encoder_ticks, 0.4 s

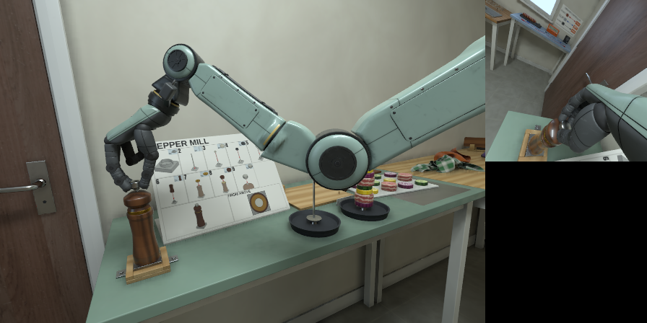R joints -6 51 79 10 -94 -13, 810 134 202, 1 1 -100, 92 39 1, 13, tips 20 40 148, 31 72 150, 8 73 149, -14 51 68. Torso joints 589. Base. Camera 404 488 325, 40 -90 -19, -92 -39 -6
1978,2632,2944,2164,983,1905,13,20,40,148,31,72,150,8,73,149,-14,51,68,589,0,0,2048

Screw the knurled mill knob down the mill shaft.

1978,2629,2931,2165,989,1898,0,22,72,135,28,55,143,7,56,142,-14,51,67,588,0,0,2048
